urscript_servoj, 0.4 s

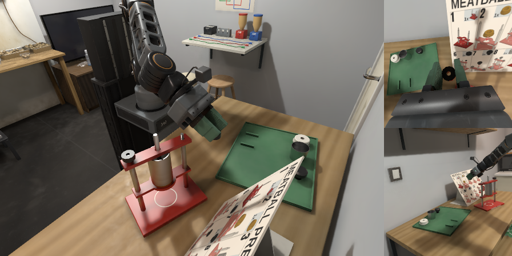R joints 36 22 92 64 38 93, 595 -262 251, 81 9 -57, 12 -99 1, 27. Torso joints 476. Base. Camera 811 -605 545, -52 62 -58, 78 62 -4
servoj([0.6319, 0.3892, 1.6127, 1.1202, 0.6640, 1.6255])
rq_move(181)
set_torso([0.476])
set_base([0.000, 0.000, 0.0000])

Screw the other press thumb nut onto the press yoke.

servoj([0.7612, 0.1613, 1.8863, 1.1758, 0.6418, 1.5648])
rq_move(254)
